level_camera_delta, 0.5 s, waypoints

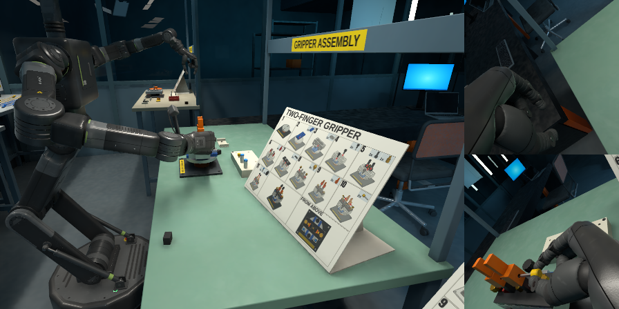R -106 277 913, -15 25 96, 99 0 16, 1, tips 16 35 124, 17 57 126, 6 45 63, -10 43 56, -22 42 51. L -240 102 1622, 0 100 1, -98 0 -20, 17, tips 15 -24 124, 16 -69 126, 7 -43 74, -10 -40 66, -21 -39 60. Base. Camera 429, 0 35 94, 100 0 0

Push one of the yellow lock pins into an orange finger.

R499501503501502500499t502515495i502484493m500500500r500500501l500500500 L500500500500500500499t500500500i500500500m500500499r500500499l500500500 B500500500
